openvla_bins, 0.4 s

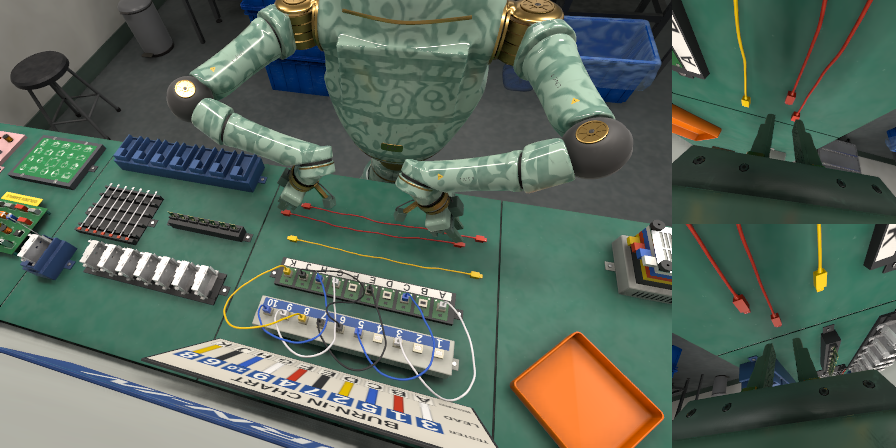R -135 -61 918, -44 35 83, -33 79 -51, 26. L 292 19 832, 60 54 60, 22 -82 52, 26. Base. Camera 818, -9 -51 -86

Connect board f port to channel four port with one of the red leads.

129 136 148 138 117 122 59 133 136 145 134 139 131 59 128 128 128
